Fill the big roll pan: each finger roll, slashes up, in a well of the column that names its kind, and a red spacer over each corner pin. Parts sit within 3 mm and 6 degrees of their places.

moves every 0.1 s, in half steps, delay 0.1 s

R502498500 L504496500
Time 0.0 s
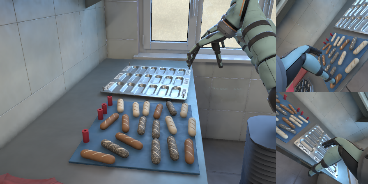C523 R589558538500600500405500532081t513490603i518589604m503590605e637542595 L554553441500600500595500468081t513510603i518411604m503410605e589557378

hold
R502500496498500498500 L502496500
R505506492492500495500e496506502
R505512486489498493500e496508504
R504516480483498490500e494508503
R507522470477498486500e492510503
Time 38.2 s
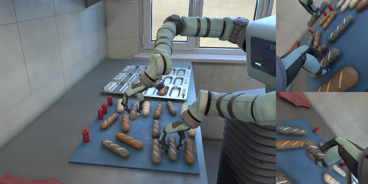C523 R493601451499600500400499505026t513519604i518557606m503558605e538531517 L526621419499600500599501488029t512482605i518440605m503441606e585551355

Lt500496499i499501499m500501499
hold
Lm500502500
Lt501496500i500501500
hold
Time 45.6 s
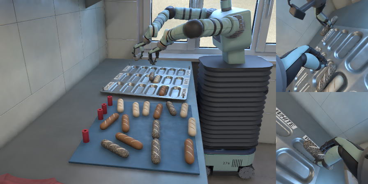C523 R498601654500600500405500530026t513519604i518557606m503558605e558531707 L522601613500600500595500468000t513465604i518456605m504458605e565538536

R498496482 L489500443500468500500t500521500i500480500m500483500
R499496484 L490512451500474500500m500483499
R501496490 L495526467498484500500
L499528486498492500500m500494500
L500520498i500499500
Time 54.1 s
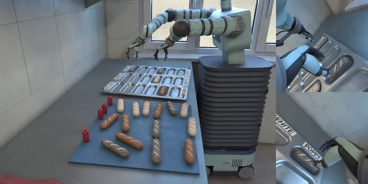C523 R488601650499600501404499527041t513513605i518566606m503566605e557536700 L536601638500600500597500474041t513487605i518434606m503434606e554540559

hold
B501505502
B502513504
B504521507
B506530510
B507538513
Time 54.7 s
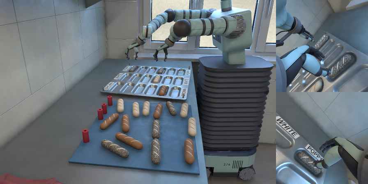C523 R487601644499600500404499526041t513513605i518566606m503566605e555536694 L535601633500600500597500475041t513487605i518434606m503434606e554540552

R500496496500500500500 B508546515
B509552518
B509557519
B510561521
B511565522
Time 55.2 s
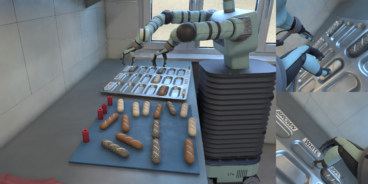C523 R481601608500600500402500520041t513513605i518566606m503566605e547536662 L530601599500600500598500481041t513487605i518434606m503434606e554540521

B511567523
B511568523
B511568523
B511566522
R504496502 B511563521
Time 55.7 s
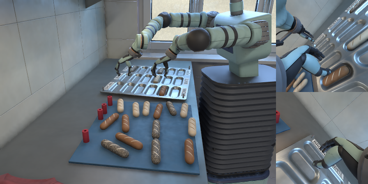C523 R478601556500600500401500512041t513513605i518566606m503566605e538536616 L527601551500600500599500490041t513487605i518434606m503434606e558540476

B510558520
B509553518
B508548516
B507541514
B506533512
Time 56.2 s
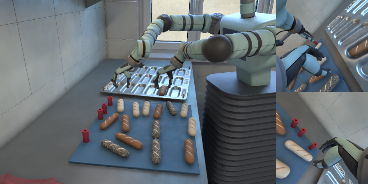C523 R478601512499600500400499505041t513513605i518566606m503566605e534535576 L528601511500600500600500497041t513487605i518434606m503434606e564540438

B505525509
B503516505
B501507502
R503496506
hold
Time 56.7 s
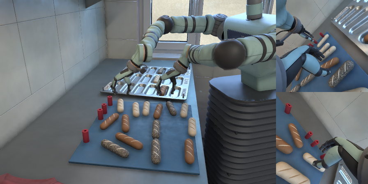C523 R479601494500600500400500502041t513513605i518566606m503566605e533535561 L529601495500600501600500500041t513487605i518434606m503434606e567540424

hold
hold
R495498514500494500500 L482498476500514500500
R487500531500488500500 L463500460500528500500
R487520533500488500500 L462520460500530500500
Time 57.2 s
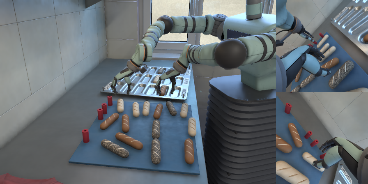C523 R479601496500600500400500500041t513513605i518566606m503566605e533536563 L527601494500600500600500496041t513487605i518434606m503434606e568540422

R489542527500490500500 L469540467500524502500
R495544516 L484542480500514502500
R499536506 L497534494
R502520502 L502518500
L504504502
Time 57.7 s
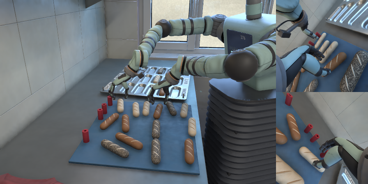C523 R476611502500600500400500493041t513513605i518566606m503566605e532542567 L520610487500600500598500478041t513487605i518434606m503434606e573547415

R504498500 L504500502
hold
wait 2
R502496502
L502496502
R504502504 L499500506
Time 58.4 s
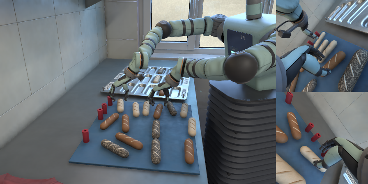C523 R476612502500600500400500493041t513513605i518566606m503566605e532542567 L520612487500600500598500478041t513487605i518434606m503434606e573548415

R503508506 L499508508
R503516506 L499516506500502500500
R502522504 L500522504
R502524502 L502524502
R502524500 L504524500
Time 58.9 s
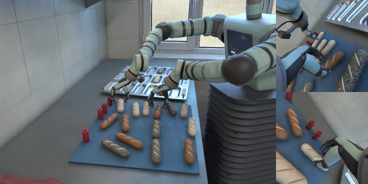C523 R476616503500600500400500493041t513513605i518566606m503566605e532545567 L520615488500600500597500477041t513487605i518434606m503434606e573551417

R504518500 L502518500
R504510502t500504500i500496500m500497500 L502510502t500496500i500504500m500503500
R502504502t500506500i500494500m500495500 L502504502t500494500i500506500m500505500
Rt500506500i500493499m500495500 Lt500494500i500506500m500506500
Rt500505500i500493499m500495500 Lt500495500i500507500m500506500
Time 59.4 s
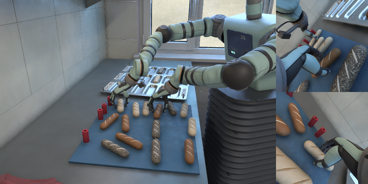C523 R476621503500600500400500493035t513516605i518563606m503564605e532548566 L520620488500600500597500477035t513484605i518437606m503436606e573555417

Rt500505500i500494500m500495500 Lt500495500i500507500m500506500
Rt500499500i499500500m500495500 Lt500499499i500503499m500501499
Rt500502500i500499500m500499500 Lt500496499i499503499m500500499
Rt500504499i500498499 L502498500
Rt500506499i500497499m500500499 Lt501495499m500501500
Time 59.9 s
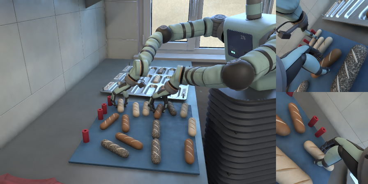C523 R476621503500600500400500493028t513517605i518559606m503558606e532548566 L520620488500600500597500477028t513482605i518442606m503441605e573555417

R502490500m500499499 L502490500
R504482500 L502482502
R504464502m500498500e498478500 L502466502e496474500
R502446502e498466504 L502448500
R502434502 L502436500
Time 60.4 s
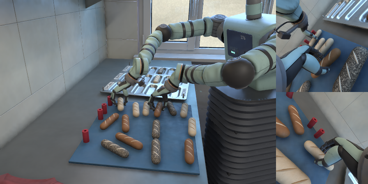C523 R476617503499600500400499493026t513519605i518558605m503559605e532545567 L520617488500600500597501477027t513481604i517442606m503441605e573552417

R504432500 L502434500
R502438500 L502440502
R502454502 L502454500t499497500
R502474502 L502474502
hold
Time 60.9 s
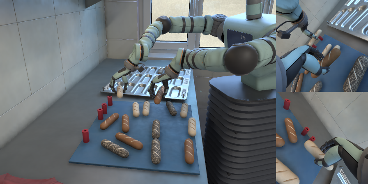C523 R476602503499600500400499493026t513520605i518558605m503558605e532536569 L520602488499600500597501477027t513480604i517442606m503441605e573542415

hold
R504496500
B500499499
L504496500 B496494494
B488483485
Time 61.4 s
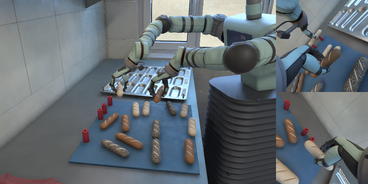C523 R476601503500600500400500493026t513520605i518558605m503558605e532536570 L520601488500600500597500477027t512481605i517442606m503441605e573541416

R503494508 B480472474
B474463465
B469456459
B466452456
B466453455
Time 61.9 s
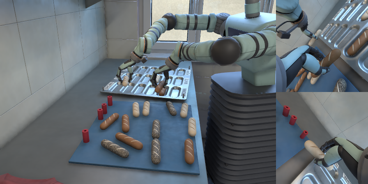C523 R482601539499600500400499504026t513520605i518558605m503558605e545535600 L525601520500600500594500467027t512481605i517442606m503441605e569541442

B468457458
B473463465
B480472474
B488483483
hold
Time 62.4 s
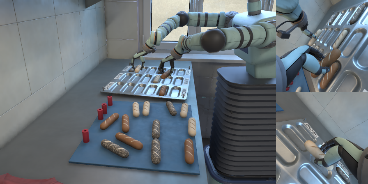C523 R498601587499600500402499518026t513520605i518558605m503558605e568536637 L537601562499600500589500454027t512481605i517442606m503441605e570541477

hold
Lt501497499
hold
hold
hold
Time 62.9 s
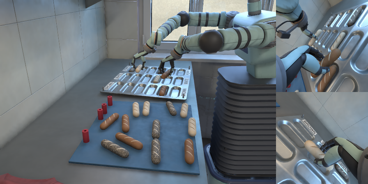C523 R499602589500600501402500519026t513520605i518558605m503558605e570536639 L537601563500600501588500453027t512480604i517442606m503441605e570541480

hold
hold
R513508509500502500500 L510508477500492500500
R526518523500504500500 L522518454500482500500
R537530534500506500500 L534530433500474500500
